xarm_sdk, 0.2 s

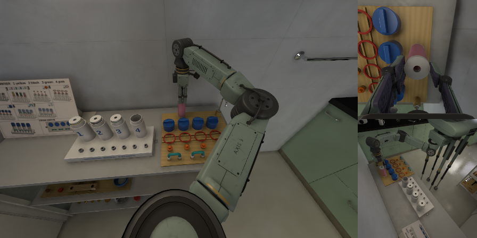R 790 -72 161, 0 0 -100, 100 0 0, 45. Base. Head -5 45. Camera 237 -7 548, 70 -6 -71, -9 -100 0
arm.set_servo_cartesian([790.2, -72.0, 161.2, 180.0, 0.0, 90.2])
arm.set_gripper_position(319)
base.move(0.0, 0.0, 0.0)
head.move(-5.0, 44.9)

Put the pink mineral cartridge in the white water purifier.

arm.set_servo_cartesian([778.0, -50.9, 194.2, 180.0, 0.1, 90.3])
arm.set_gripper_position(252)
base.move(-0.1, 0.0, 0.0)
